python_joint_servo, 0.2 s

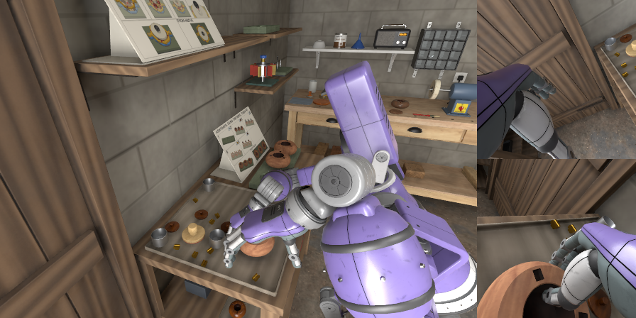R joints 87 22 -60 118 37 -93 46, 481 33 889, 0 0 -100, 88 47 0, 29, tips 15 23 124, 24 67 125, 5 68 125, -10 41 59. L joints 143 79 -52 114 97 -112 35, 370 350 1202, 0 0 -100, -100 0 0, 96, tips 15 12 123, 21 -106 124, 4 -106 125, -13 -107 122. Torso joints 358. Base. Camera 336 680 1592, 20 -85 -49, -98 -22 -2
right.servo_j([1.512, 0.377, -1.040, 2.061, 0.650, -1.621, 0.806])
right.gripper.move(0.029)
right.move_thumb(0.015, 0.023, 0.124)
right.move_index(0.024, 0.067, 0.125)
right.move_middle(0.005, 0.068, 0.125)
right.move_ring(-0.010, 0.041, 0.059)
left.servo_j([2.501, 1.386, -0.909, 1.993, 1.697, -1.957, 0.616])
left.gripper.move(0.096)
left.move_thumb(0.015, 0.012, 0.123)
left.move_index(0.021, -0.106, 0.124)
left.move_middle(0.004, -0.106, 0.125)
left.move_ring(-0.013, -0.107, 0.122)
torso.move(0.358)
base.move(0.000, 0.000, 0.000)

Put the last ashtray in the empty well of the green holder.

right.servo_j([1.544, 0.367, -1.013, 2.067, 0.686, -1.660, 0.806])
right.gripper.move(0.015)
right.move_thumb(0.020, 0.065, 0.107)
right.move_index(0.021, 0.046, 0.118)
right.move_middle(0.005, 0.049, 0.117)
right.move_ring(-0.010, 0.042, 0.057)
left.servo_j([2.501, 1.386, -0.908, 1.994, 1.698, -1.957, 0.616])
